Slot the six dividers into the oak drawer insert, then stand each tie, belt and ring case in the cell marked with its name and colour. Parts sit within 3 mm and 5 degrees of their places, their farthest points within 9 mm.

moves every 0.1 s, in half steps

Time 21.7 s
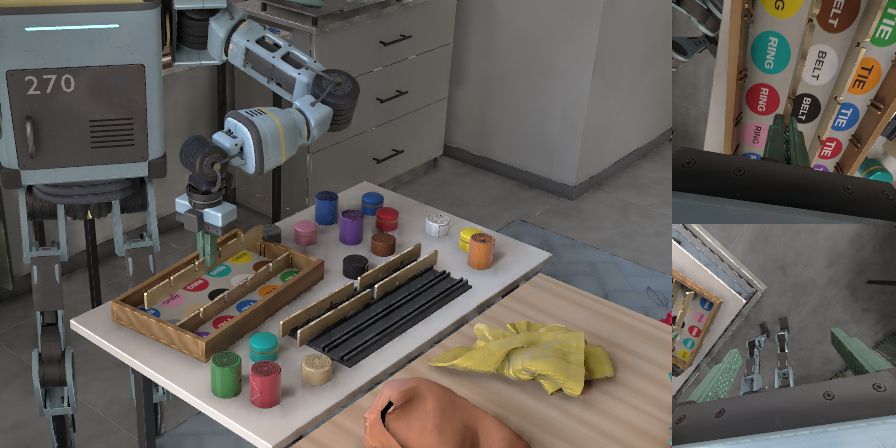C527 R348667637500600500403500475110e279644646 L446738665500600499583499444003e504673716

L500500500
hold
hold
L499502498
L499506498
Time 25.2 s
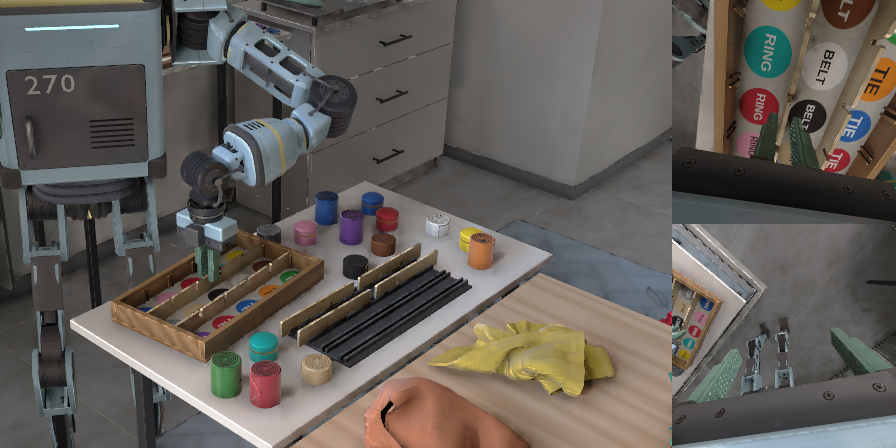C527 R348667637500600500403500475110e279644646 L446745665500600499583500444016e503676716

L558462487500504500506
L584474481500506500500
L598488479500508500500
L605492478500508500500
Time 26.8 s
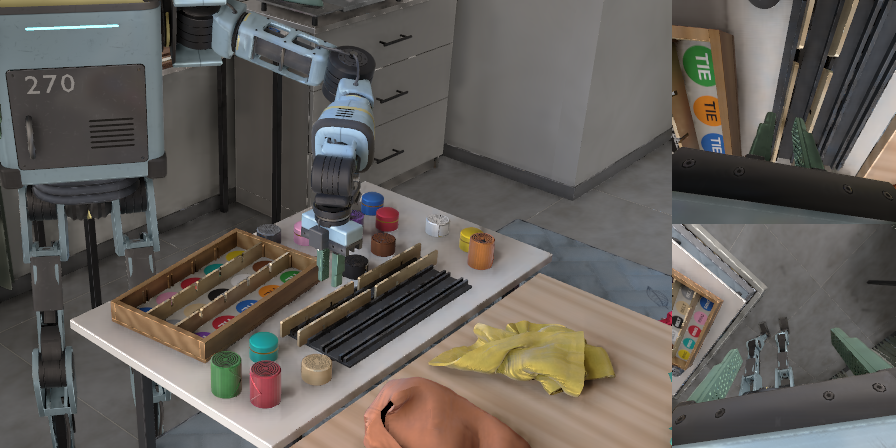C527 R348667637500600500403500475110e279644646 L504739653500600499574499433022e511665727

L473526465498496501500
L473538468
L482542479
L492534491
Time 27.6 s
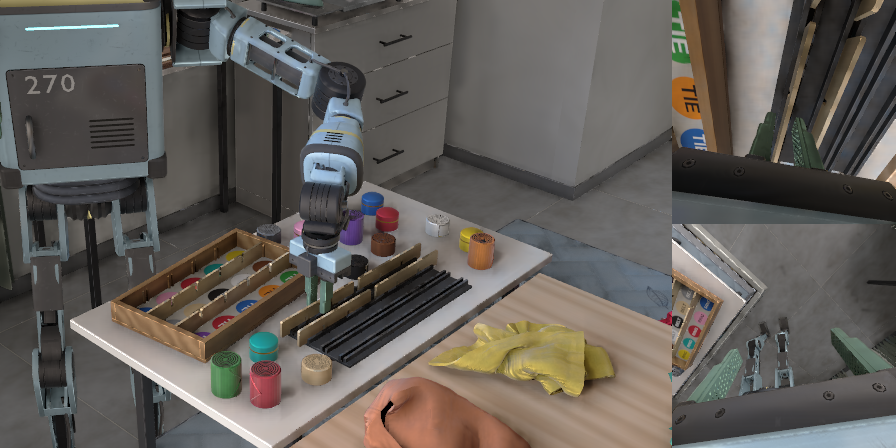C527 R348667637500600500403500475110e279644646 L499750646500600499575500434022e506671720

hold
L500500500500500500478
hold
hold
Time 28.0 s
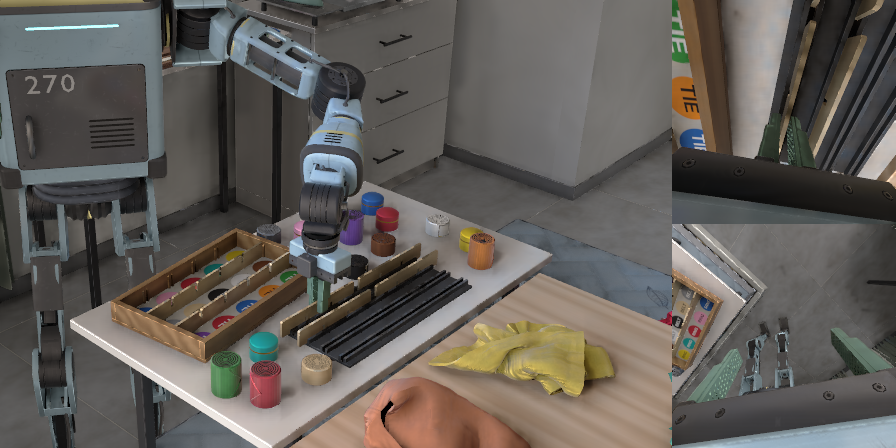C527 R348667637500600500403500475110e279644646 L499750646500600499575500434004e506671720

hold
hold
hold
L500476500
L497452500500502500500
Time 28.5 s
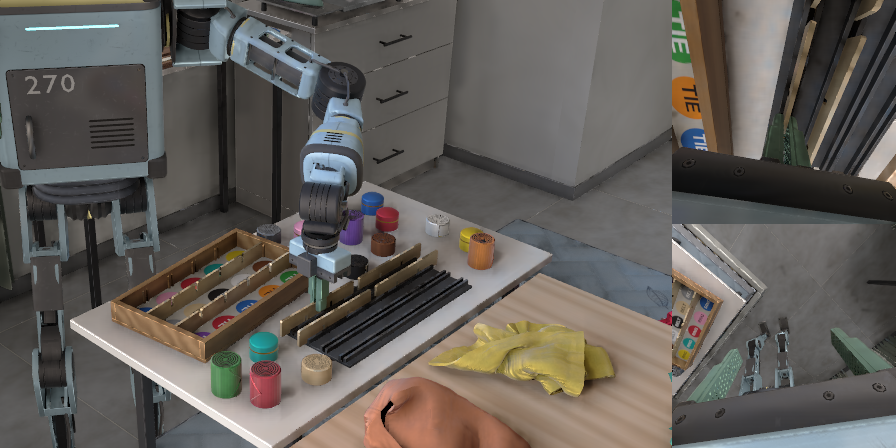C527 R348667637500600500403500475110e279644646 L499748646500600499575500434004e507670720

L489442499500512500500
L476448500500522500500
L459466495500530500500e502482490
L449482493500536500500
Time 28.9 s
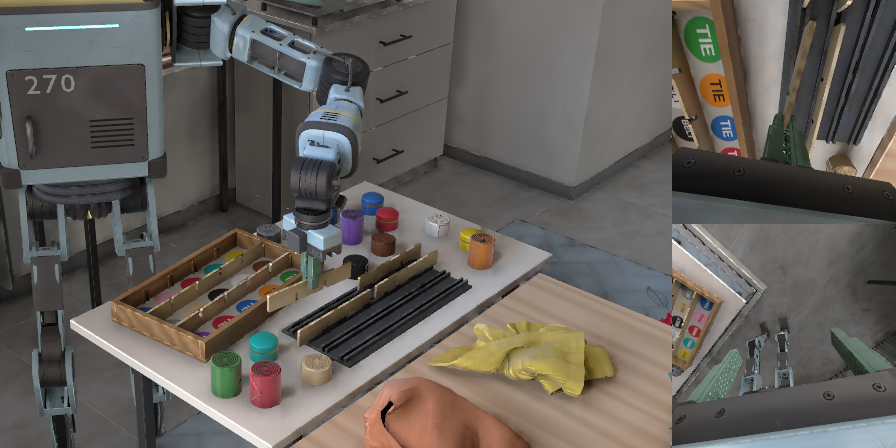C527 R348667637500600500403500475110e279644646 L494737645500600499564499423004e508665720

L444492493503538500500
L442494494501536502500
L442496494500536500500
L444498493500538500500
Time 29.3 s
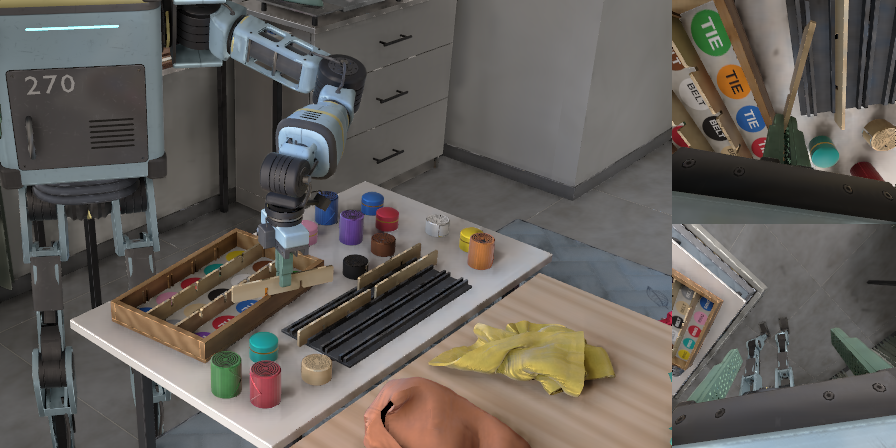C527 R348667637500600500403500475110e279644646 L481736644500600499540500408004e506666716

L443496491500538500500
L441496493500538500500
L442496494500538500500
L442496494500538500500
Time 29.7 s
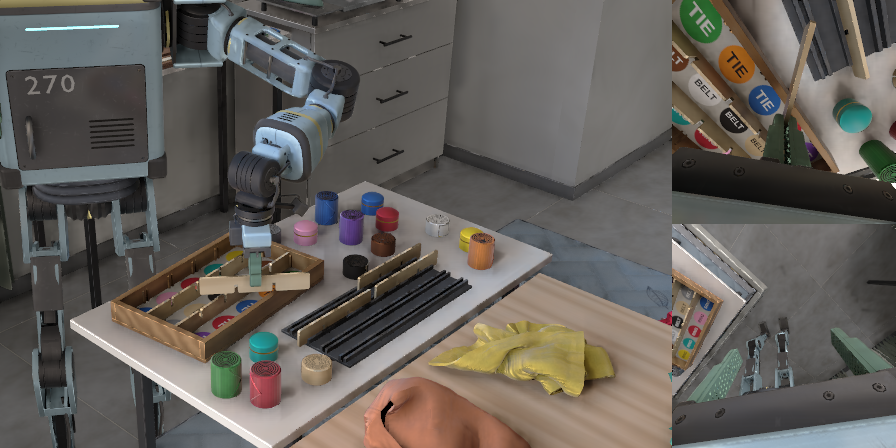C527 R348667637500600500403500475110e279644646 L468735642500600499511499401004e503667711

L445496494500536500500
L444496493500536500500e481496472
L444496493500536500500e480496470
L444496493500538500500e478500471
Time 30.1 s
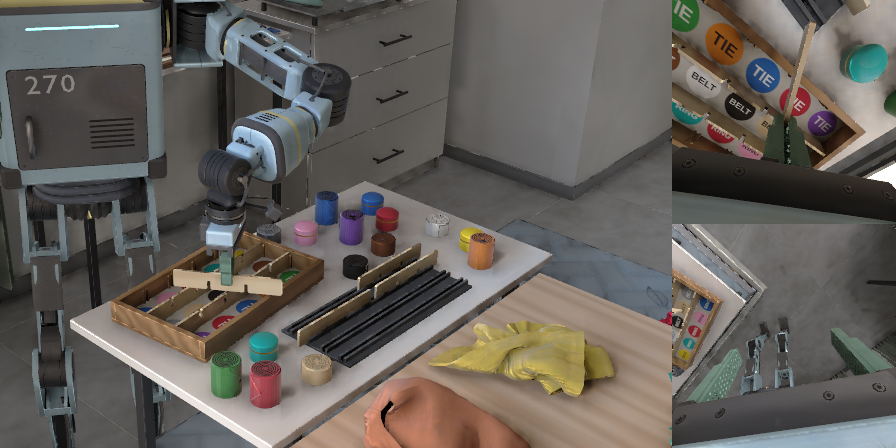C527 R348667637500600500403500475110e279644646 L456734641500600499484499401004e499667705

L442498494501538502500e475502471
L442498494500538500500
L444504493500536500500
L447512493500536500500
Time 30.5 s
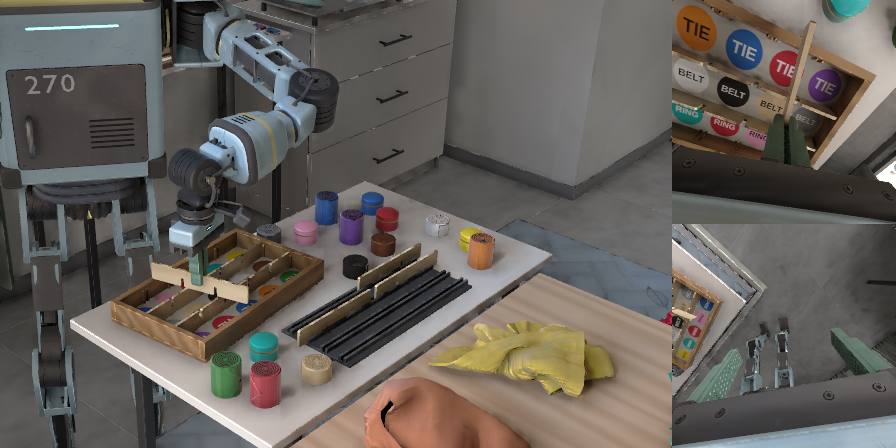C527 R348667637500600500403500475110e279644646 L443734640500600500456500410004e493668698

L465520496498526501500
L484526500498514501500
L496518501500506500500
L499506498500502500500
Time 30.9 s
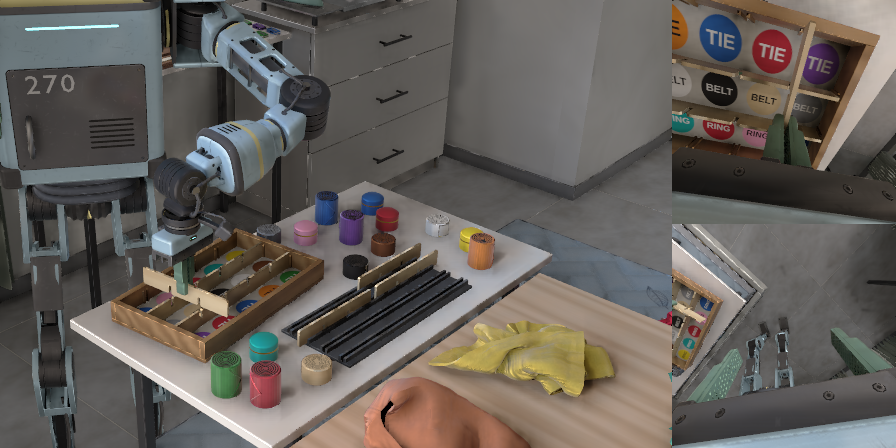C527 R348667637500600500403500475110e279644646 L438738639500600499444499417004e490670696

hold
hold
L500502500
L502504499
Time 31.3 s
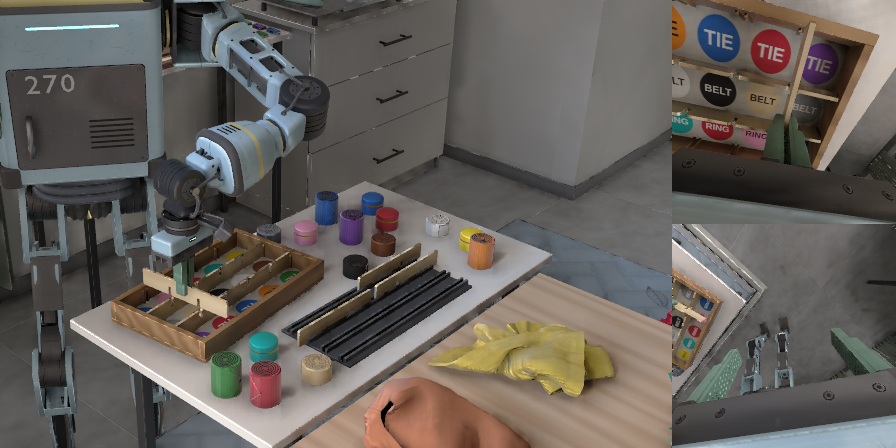C527 R348667637500600500403500475110e279644646 L438739639500600499444499417004e489670696

L502508499
L500510500
L500512500
L500512500
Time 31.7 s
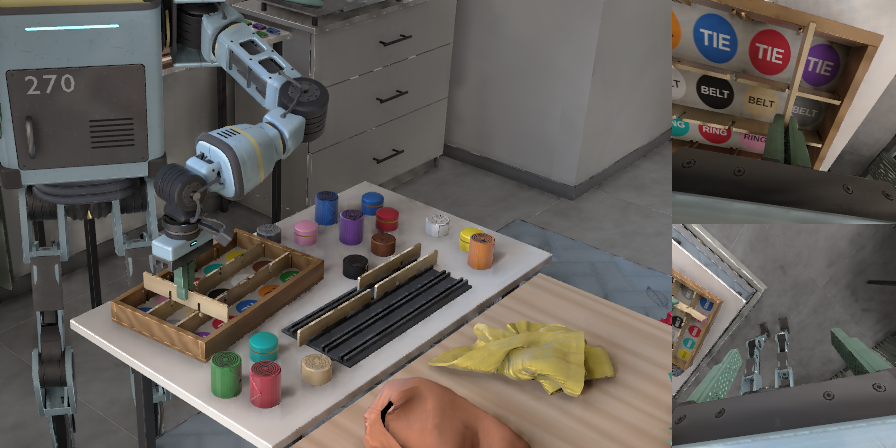C527 R348667637500600500403500475110e279644646 L438741639500600499444499417004e489671696

L498514501
L501514502
L501510502
hold
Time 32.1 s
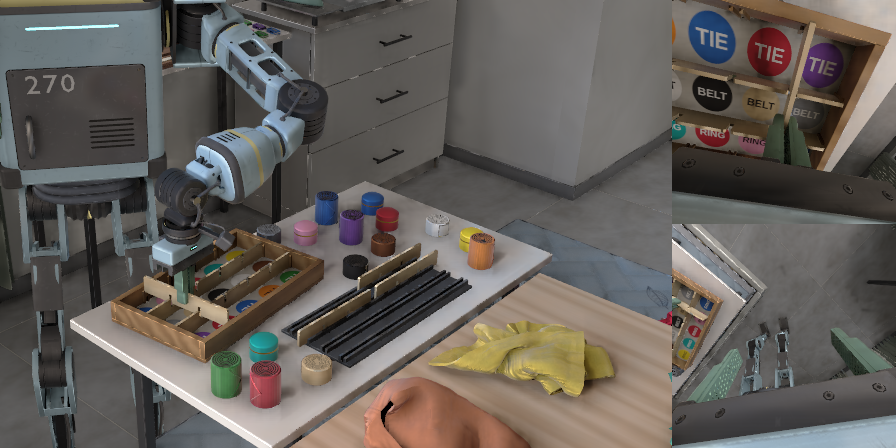C527 R348667637500600500403500475110e279644646 L438743639500600499444499417004e489672696

hold
hold
L500512500
L500524500
L500530500
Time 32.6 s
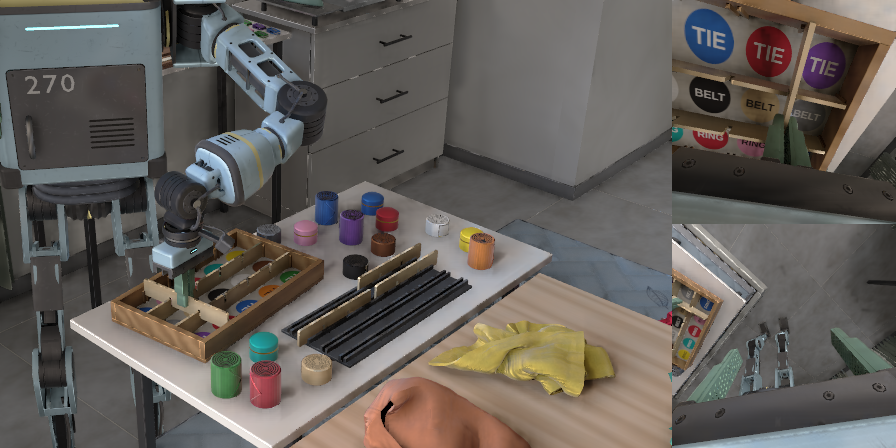C527 R348667637500600500403500475110e279644646 L438745639499600499444499417004e488673696

L500528500
L500524500
L500518500
hold
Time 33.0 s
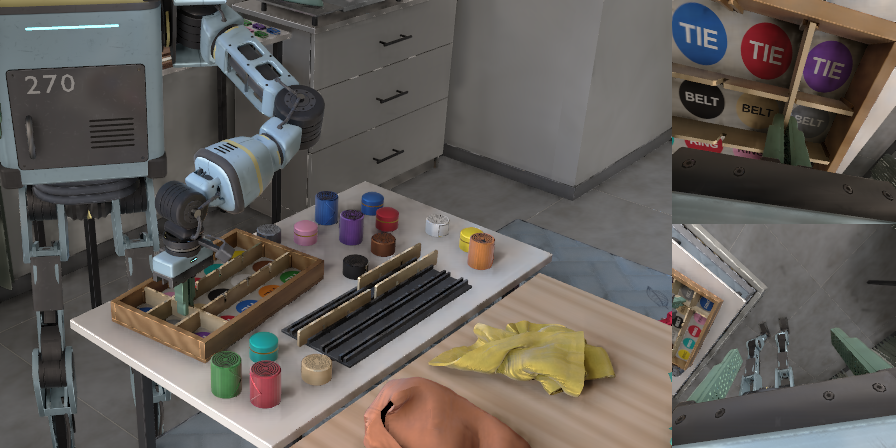C527 R348667637500600500403500475110e279644646 L438749639499600499444499417004e487675696

hold
hold
hold
L500506500
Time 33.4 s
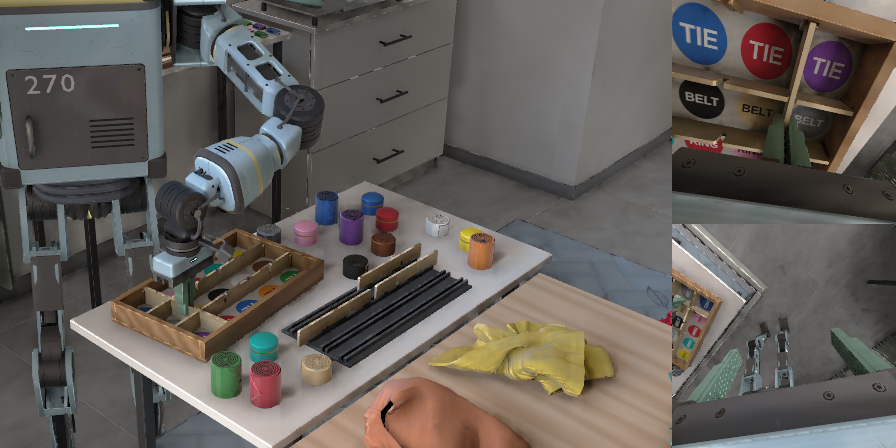C527 R348667637500600500403500475110e279644646 L438749639499600499444499417004e487675696

L500502500500500500512
L500500500
hold
hold
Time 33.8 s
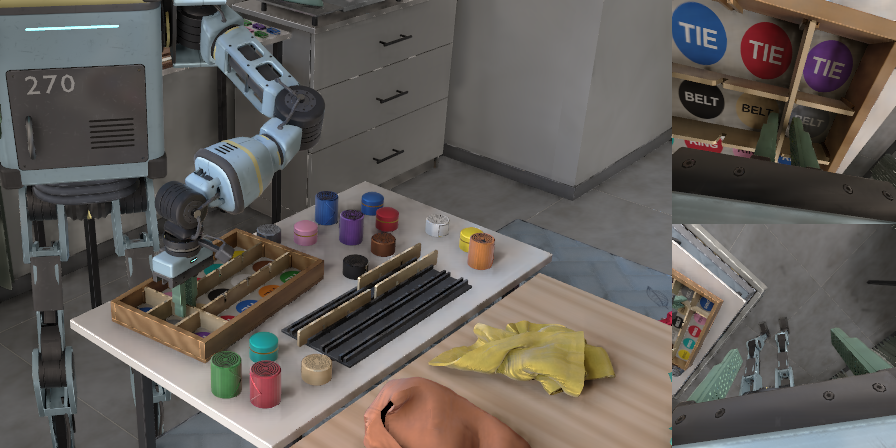C527 R348667637500600500403500475110e279644646 L438749639499600499444499417016e487675696

hold
hold
L500482500
L503464500500498500500
L517458501500488500500e520474504
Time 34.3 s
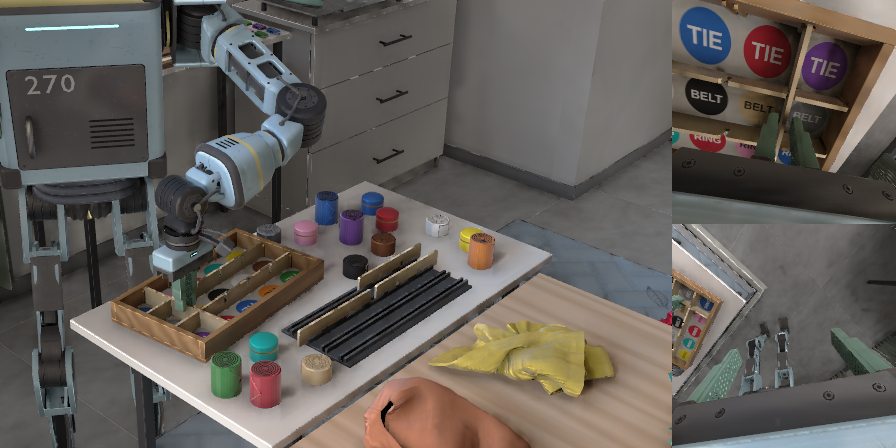C527 R348667637500600500403500475110e279644646 L438745639499600499444499417016e488673696

L534466505500476500506
L551478504500468500500
L562488505501464502500
L568494505501464502500
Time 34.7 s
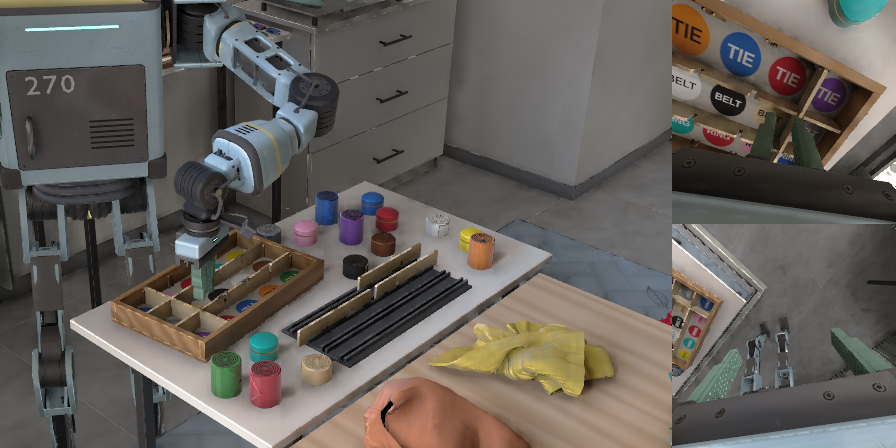C527 R348667637500600500403500475110e279644646 L448739640499600499464499407022e495670701

L568496505500464500500
L566496506500464500500
L566496506500464500500
L568496505502464499500
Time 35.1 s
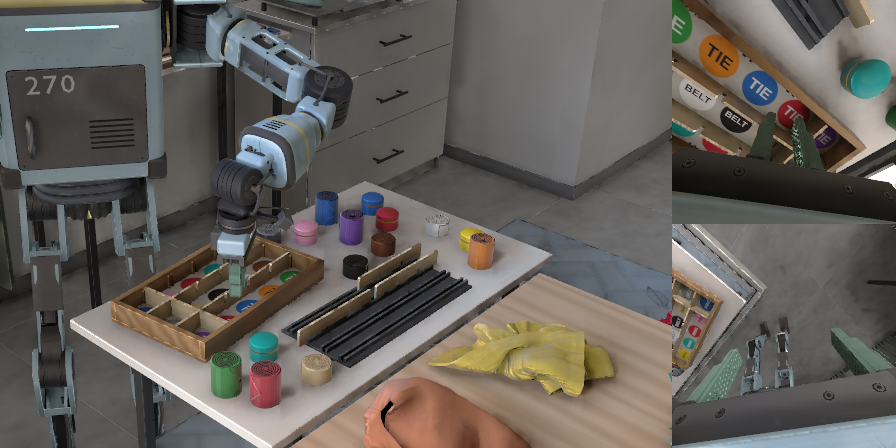C527 R348667637500600500403500475110e279645646 L463738641499600499491499400022e501669708

L566496504502464499500
L566498504500464500500e518488524
L568498505500462500500
L568496505500462500500
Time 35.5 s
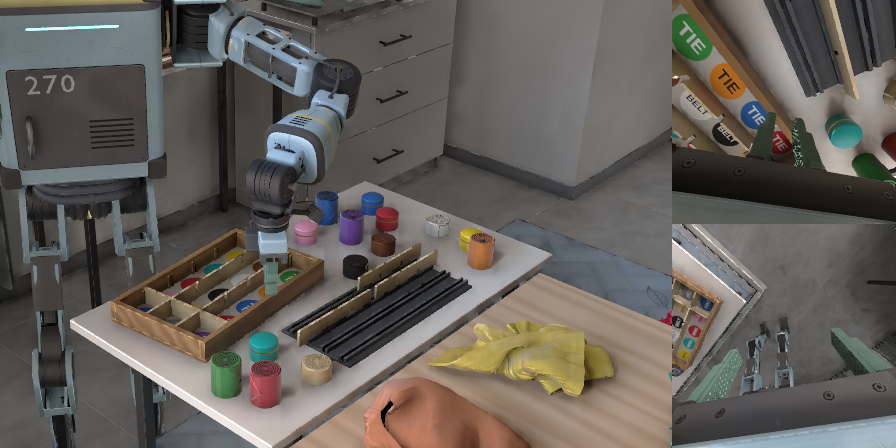C527 R348667637500600500403500475110e279644646 L479737642499600499520499402022e505667714

L566496506500464500500
L568496505499464498500
L565496505500464500500
L566496506500464500500
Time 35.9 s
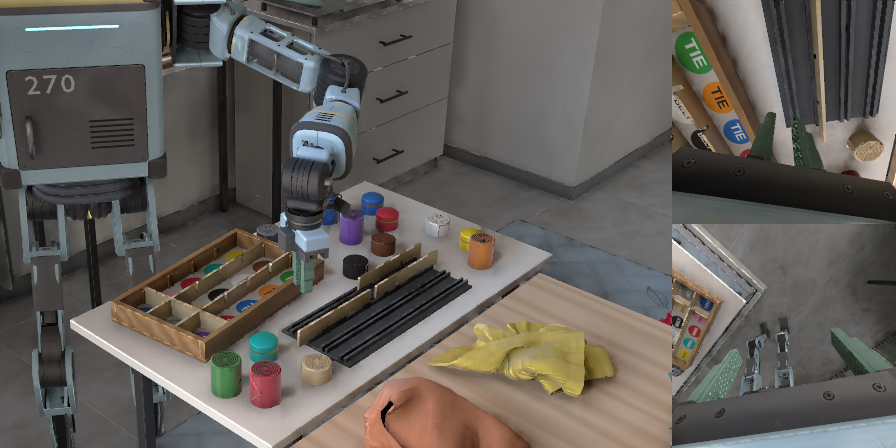C527 R348667637500600500403500475110e279644646 L493737643499600499546499411022e507666718

L568496505500464500500
L568502505500464500500
L563506506500464500500
L545512503500472500500
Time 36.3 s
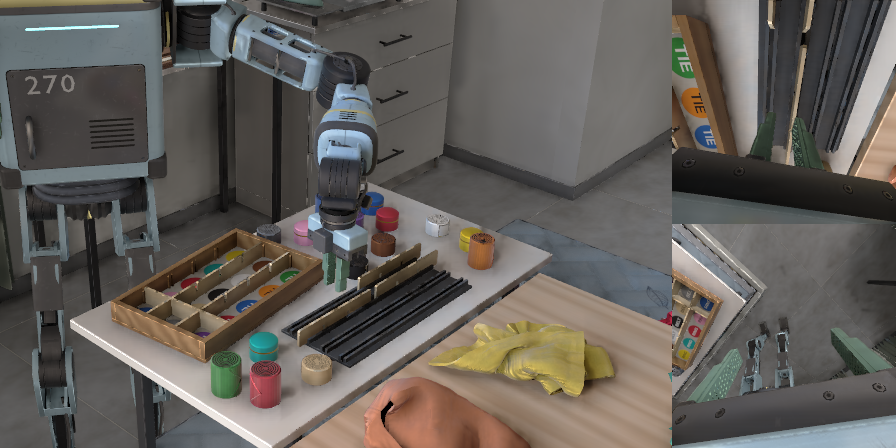C527 R348667637500600500403500475110e279644646 L508737644499600499569500427022e509665721

L528516502502480499500e499498496
L511512501
L503502497499498498500
hold
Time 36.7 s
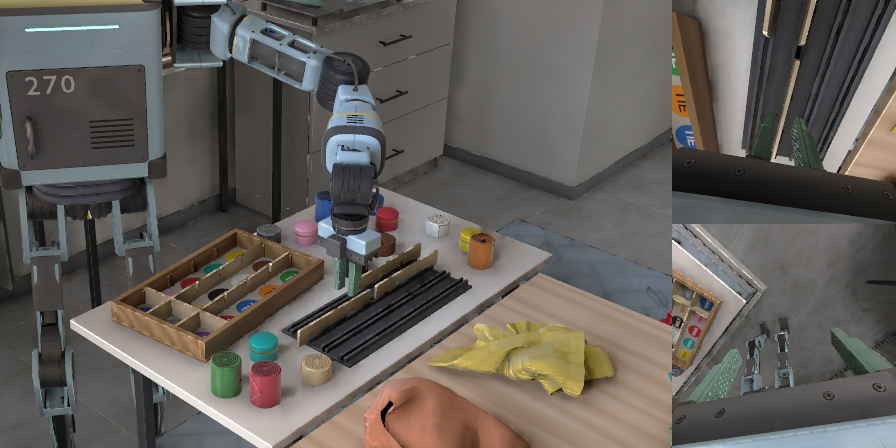C527 R348667637500600500403500475110e279645646 L512739644500600499575500434022e508665720

hold
L488514486
L477528473
L475540471
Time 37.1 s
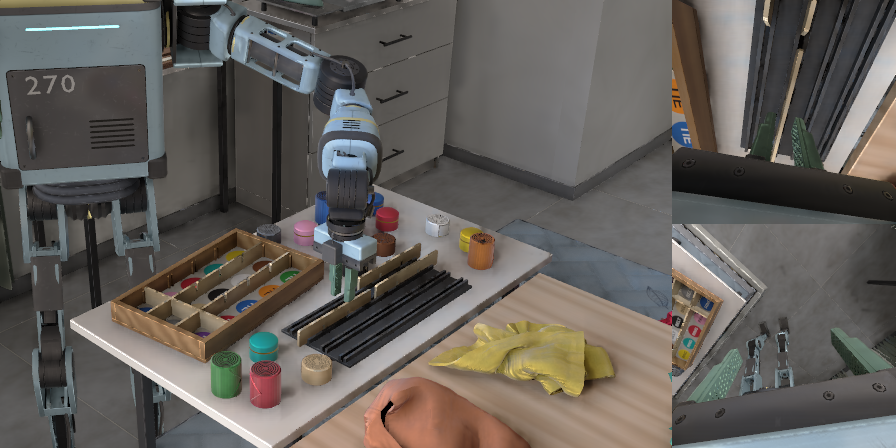C527 R348667637500600500403500475110e279645646 L509742642499600499575500434022e506667717

L484542482
L493534492
L499522498
L499510498
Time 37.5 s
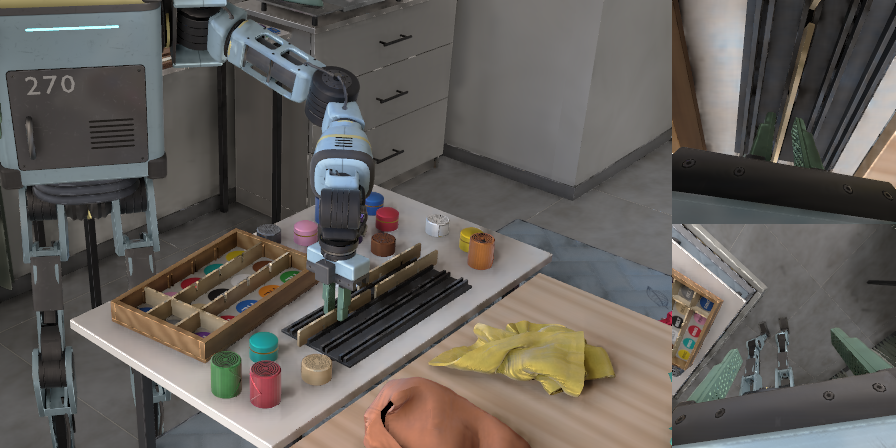C527 R348667637500600500403500475110e279645646 L507749639500600499575500434022e503671713

L500504500
hold
L500500500500500500478
L500500500
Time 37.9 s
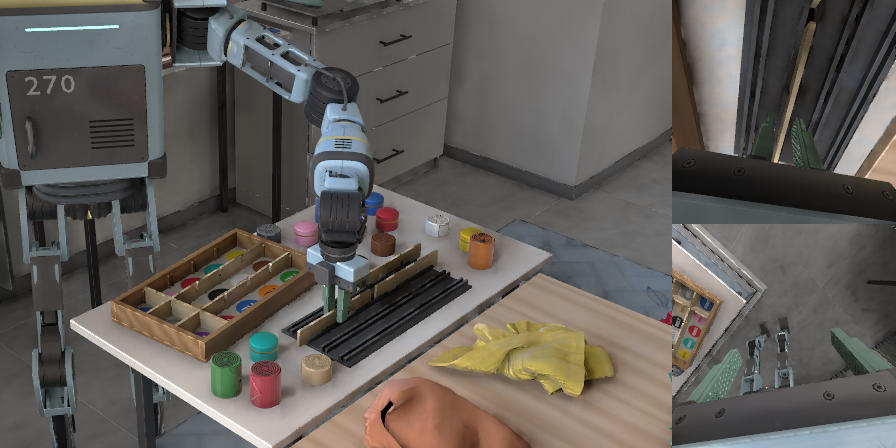C527 R348667637500600500403500475110e279645646 L507750639500600499575499434014e503671713

hold
hold
hold
hold
L500478500
